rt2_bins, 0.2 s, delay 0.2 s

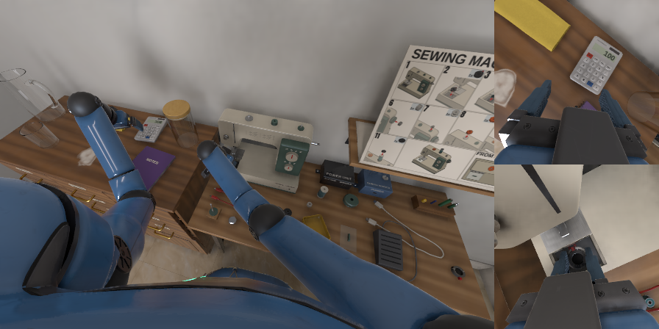R 591 197 63, 47 -16 -87, -35 -94 -1, 33. L 549 599 228, 46 20 -87, 40 -92 0, 94. Base. Camera 102 15 757, 57 12 -81, 20 -98 0

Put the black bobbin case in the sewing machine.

0 129 128 127 128 131 128 172 128 128 128 128 128 128 0 128 128 128
